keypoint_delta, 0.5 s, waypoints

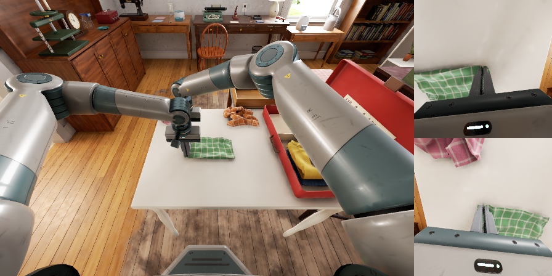R -92 573 511, 0 100 -8, 100 0 0, 5. L -90 572 419, 0 100 9, -100 0 0, 4. Base. Head 0 48. Camera 587, 0 75 67, 100 0 0

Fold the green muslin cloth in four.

R502504501506499499496499499 L502503499504500499495500499 B500500500
